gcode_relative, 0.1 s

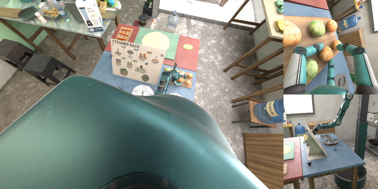R 618 7 46, 52 -67 -53, -52 -74 43, 43, tips 0 -31 152, 23 13 151, -27 16 152. Base. Head 37 70. Camera 74 33 793, 28 21 -94, 61 -80 0

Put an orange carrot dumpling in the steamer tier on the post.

G91 G1 X-2.8 Y2.7 Z8.2 A0.0 B0.0 C1.1 S27.0
